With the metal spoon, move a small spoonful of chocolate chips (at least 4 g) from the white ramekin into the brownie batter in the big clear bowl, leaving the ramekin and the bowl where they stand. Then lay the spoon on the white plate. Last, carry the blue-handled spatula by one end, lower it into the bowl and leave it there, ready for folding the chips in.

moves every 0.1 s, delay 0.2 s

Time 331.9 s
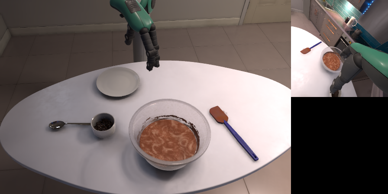C546 R497610407500600500556500417119t521486652i530630654m506630655

hold
Ri499500500m500498500
Ri497500500m500476498
Ri494500500m501446482
Ri493500499m502432454
Rm502449448
Rm502477461
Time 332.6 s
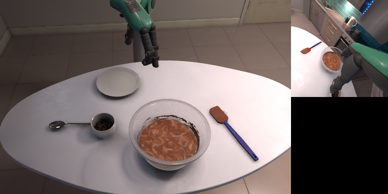C546 R497610407500600500556500417103t521486652i526629653m506591646

Ri499503499
Rm501498492
Ri499499500m500500494
R496505500500501500500t500506501i499492501
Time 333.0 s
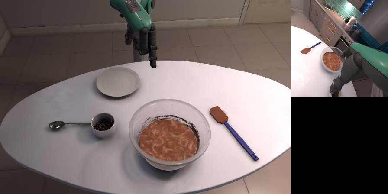C546 R497610407500600500556500417084t521486652i522627654m508555598

R489513499499503500500t500511501i500490501
R479523497499505501500t500513501i500489500
R470533497499508502500t500513500i500488500
R466539496498509501500t500512500i500487500
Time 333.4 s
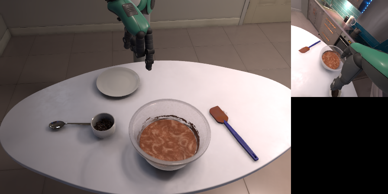C546 R494614406500600499554499416072t522494653i521619654m508555593

R465541496498509501500t500512500i500487494
R464540496498510502500t500512495i501488488
R465540496498510503500t501512488i503488482
R465541496498510503500t502510484i503490486
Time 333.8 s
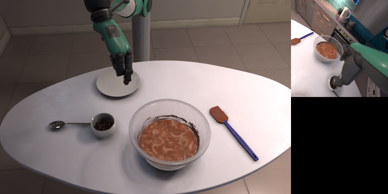C546 R479631404498600498542499409049t522509653i522602652m508555593

R464541496498510502500t502506486i503490492
R464541496498509502500t501509490i501491498
R465541495498509503500t500512495i500495500
R466542495498509503500t500506499i499500500
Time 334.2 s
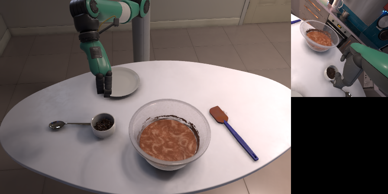C546 R461652402495600496526498404028t524523636i525587635m508555593

R468543496498508502500t501502499i501496498m500500498
R472541497499507502500t500495500i500498500m500499500
R477539497499505502500t500501499
R483531498499503502500t500504500m500500501
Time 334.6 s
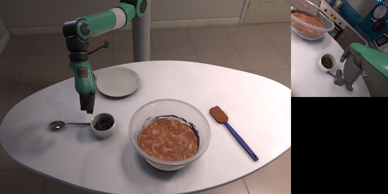C546 R447671401492600496515497401019t524529633i526583634m508555592

R490521499t500505500
R496511499t500501499i500498499
Rt500506498i501492497m500500497
Rt500502500i500499500m501500500
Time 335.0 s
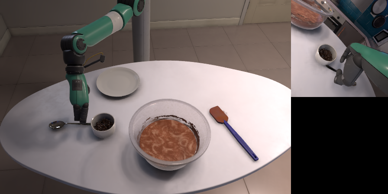C546 R442681400490599496512497401016t524532633i526583635m508554593

Rt500503499i500498499m500500499
R500501500t500499501i499505502m500500502
R500506500
R500513500500501500500
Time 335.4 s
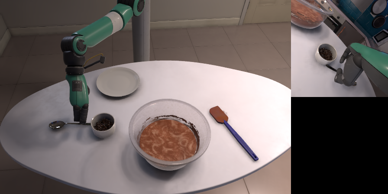C546 R441681400490599496512497401012t524535632i526580634m509554592

R500519500i500501500
R499523500500501500500
R499520500
R500513500
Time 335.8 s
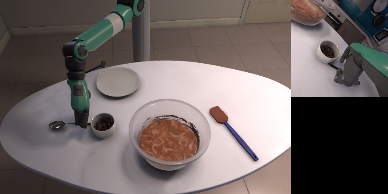C546 R441688400490599496511497401014t524534633i526583635m509554593

R500508500
R500506499
R500504500
hold
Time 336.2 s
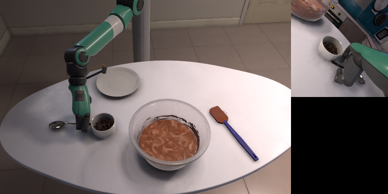C546 R441694400490599496511497401014t524534633i526583635m509554593

hold
R500500500t500503500i500497501
R500499500t500505500i500496500
Ri501495500
Ri501495500
Ri501495500
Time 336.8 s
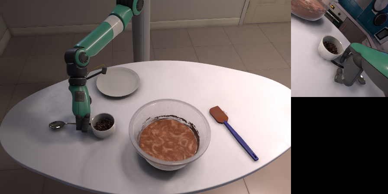C546 R441694400490599496511497401011t524536633i526580635m509554593

Rt500501500i500495500
Rt500502500i500495500
Rt500503500i500495500
Rt500504500i501495500
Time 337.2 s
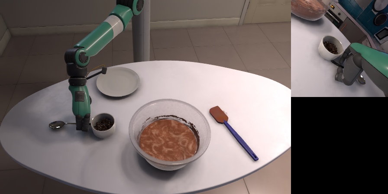C546 R441694400490599496511497401005t524539633i527575635m509554593

Rt500504500i501495500
Rt500504500i501495500
Rt500500499i499500500
Rt500502498i500498498m500500499
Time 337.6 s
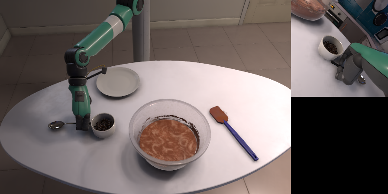C546 R441694400490599496511497401000t524543633i528569635m509554593

Rt500503498m500500496
Ri500497499
Rm500500496
R499500501m500500496
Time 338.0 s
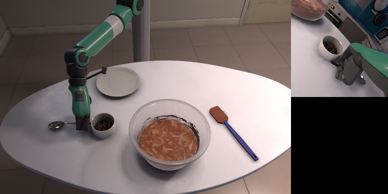C546 R441694400490599496511497401000t524544633i527568635m509554591

R496497503500500499500t501503499i501497498m500500496
R494491505500500497500i501496498m500500496
R494478503500500493500
R495468501501501488500
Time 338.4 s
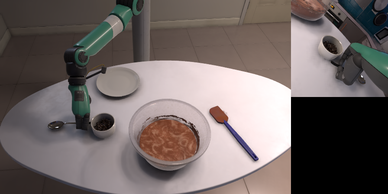C546 R440693400491599496511497401000t524544633i527568635m509555586

R500463498502501485500
R508464497503501484500
R520467494503503483500
R530470491502504483500
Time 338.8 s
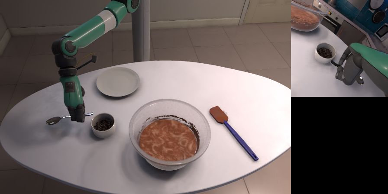C546 R440679401509600497509497400000t525543633i528567635m509555584

R534472489501504483500
R533474489501505482500
R532475490501505482500
R531475491501505482500
